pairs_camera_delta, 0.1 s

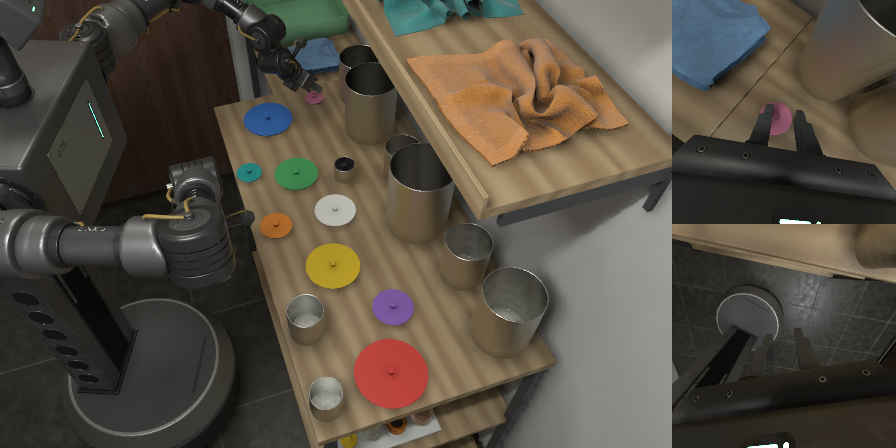R -254 101 1314, 1 63 78, 66 58 -48, 29. L -66 -417 1805, 48 13 87, 69 56 -46, 29. Camera 1207, -1 -62 -78

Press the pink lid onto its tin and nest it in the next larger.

R: position x=+0 y=+0 z=+0 | L: position x=-3 y=-2 z=+12 rotation rx=-0.1 ry=-1.1 rz=-1.3
